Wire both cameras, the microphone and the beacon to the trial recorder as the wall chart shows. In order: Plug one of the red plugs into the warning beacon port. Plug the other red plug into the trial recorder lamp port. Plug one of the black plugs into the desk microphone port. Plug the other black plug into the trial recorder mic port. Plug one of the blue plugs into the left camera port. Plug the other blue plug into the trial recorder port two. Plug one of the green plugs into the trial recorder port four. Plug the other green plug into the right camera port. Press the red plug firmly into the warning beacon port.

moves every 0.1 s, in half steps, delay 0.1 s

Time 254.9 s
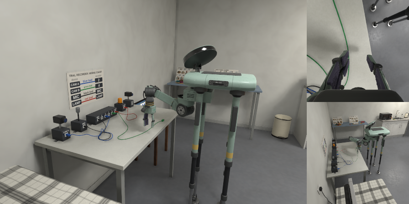C515 R495634588500600500579500439050e500589675

B500456500
B500456500
B500456500
B499457499
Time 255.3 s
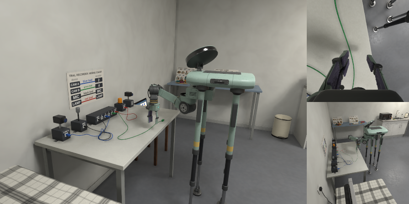C515 R503634606500600500579500439050e508589693

B499456499
B500458499
B500459500
B500460500
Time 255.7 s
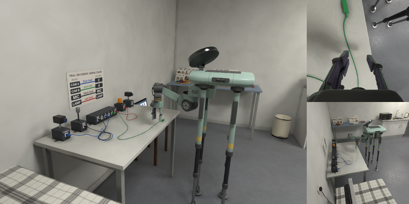C515 R511634624500600500579500438050e516589710

B500463500
B500466499
B499468499
B499470500
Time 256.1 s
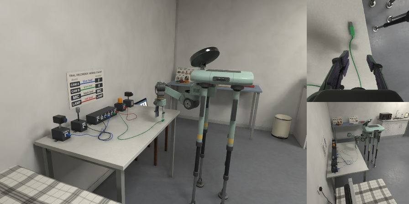C515 R517634639500600500579500438050e522589726

B500473500
B500476500
B500480500
B500484500
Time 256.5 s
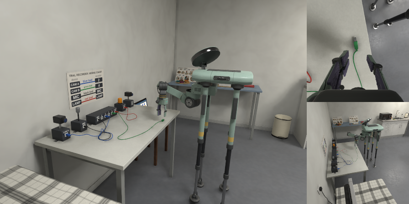C515 R522634649500600500579500438050e527589737

B500487500
B500491500
B500495500
hold
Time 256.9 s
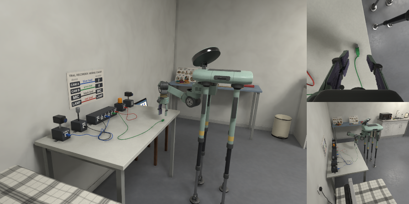C515 R524634654500600500579500438050e530589742

hold
R496508500494496491469
R491516499487492484500
R487522501482490477500
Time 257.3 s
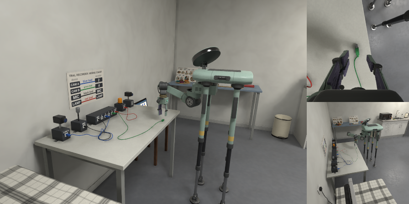C515 R523635654504600497580495440047e530591743

R487524501481490475500
R487526499483488472500e501562513
R487524499483488472500
R489522500486490475500
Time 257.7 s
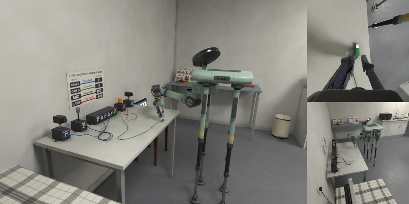C515 R520641654524596485581472449019e530605746

R491524499491492482500
R496526500494496491500
R499524498
R504514499
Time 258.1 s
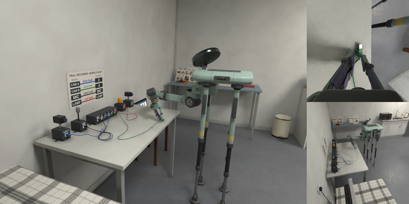C515 R519646654536591480579459455019e529615746

R507504495e500496500
R510504494e499492498
R512504493
R510506494
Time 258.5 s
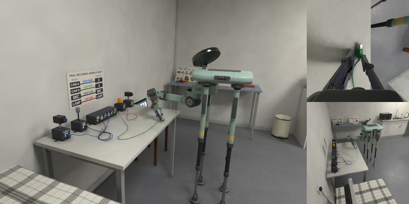C515 R520646653536591480579459455019e529615746

R509508494501500502495
R507506497505500507500
R506506498508500514500
R506506498512500519500
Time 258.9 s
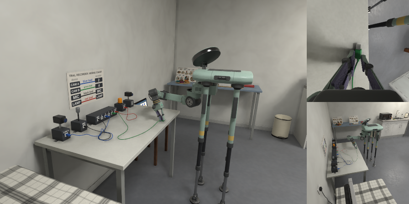C515 R522647651533593481581462455016e529615746

R506506498513502521500
R507504495515502526497e493450488
R509502494516500530500
R510502494516498530500
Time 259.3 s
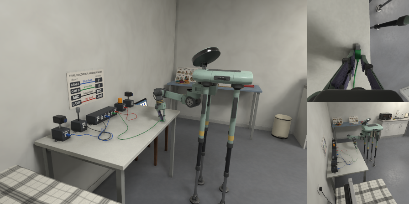C515 R524647651516598491585481451016e528608744

R510502494516500528500
R505502496509500518500
hold
R500500500500500500500
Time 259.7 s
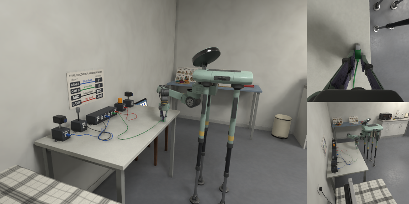C515 R525648650500600500587500451015e525598740

R500500500500500500492
R500500500500500500492
R500500500500500500492
hold
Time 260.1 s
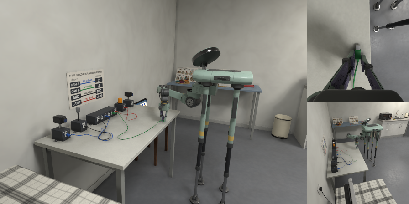C515 R525648650500600500587500451015e525598739

hold
hold
R498472505500508500500
R493446516502518499500e515464511
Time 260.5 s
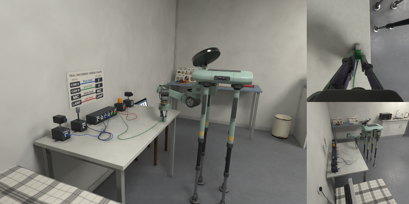C515 R525647650500600500587500450015e525598739

R480448536501542497500e535458527
R471470550503564497500
R472488548503560497500
R479496539502546499500
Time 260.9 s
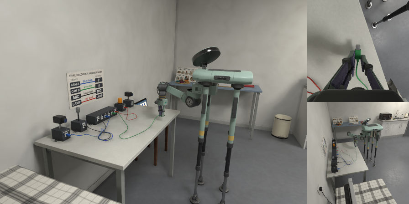C515 R521638658502600501564500423015e532591745

R481498533502540499500e529488523
R482500531502540499500e528486521
R482500531502540499500e528488521
R482500531502538499500e524492516
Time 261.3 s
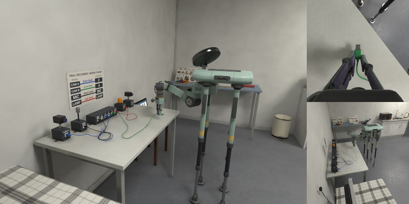C515 R517638665503600501537500407015e538589750

R483498533501540497500e524494516
R482500531501538497500e524494518
R482500531499538498500e526494517
R482500531500538500500e526494516
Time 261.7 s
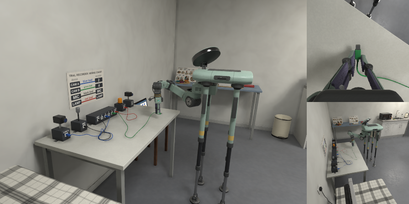C515 R513637672505600500508500400015e543588754

R482498531502538499500e525490514
R482498531501540497500e525490514
R482500531499538498500e525492514
R482500531500538500500e525494514
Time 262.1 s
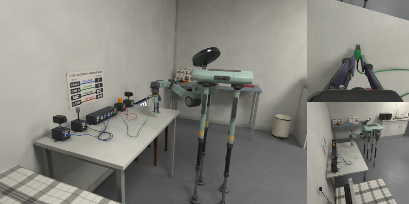C515 R509637679506600499478500402015e549586757

R482498531500540500500e524492512
R482498531499540498500e523492510
R482500531499538498500e521494509
R482500531499538498500e521494509
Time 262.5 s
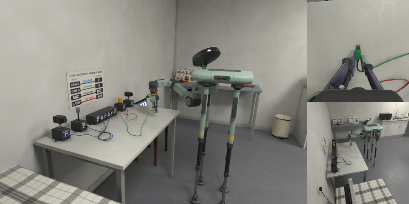C515 R505637686507600496451500413015e554584760

R483500533499540498500e523492508
R482500531500538500500e520492507
R482500531500538500500e520492507
R482498531499538498500e520492507
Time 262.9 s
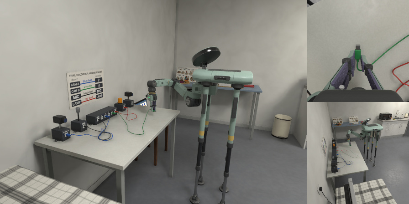C515 R501637693506600494427500431015e559583762

R482498531497538499500e519494505
R482498531498538501500e519494505
R482500531500540500500e517494506
R483500528500536500500e509508507
